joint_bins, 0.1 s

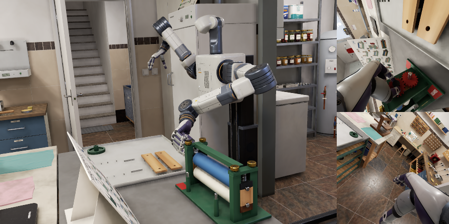R joints 148 16 74 105 68 94 56, 193 -599 378, 0 0 -100, 100 0 0, 96, tips 15 -12 123, 21 106 124, 4 106 125, -13 107 122, -28 104 102. L joints 94 75 -120 119 20 -88 36, 471 510 116, -12 86 -50, -98 -4 17, 7, tips 19 -30 124, 16 -59 125, 7 -45 62, -10 -43 56, -22 -42 51. Torso joints 752. Base. Camera 913 1489 501, -34 -92 -20, -93 36 -6

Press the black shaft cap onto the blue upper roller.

128 128 128 128 128 128 128 255 128 128 128 128 128 128 128 128 128 128 128 128 128 128 128 128 128 128 128 128 128 128 0 128 128 128 128 128 128 128 128 128 128 128 128 128 128 128 128 128 128 128
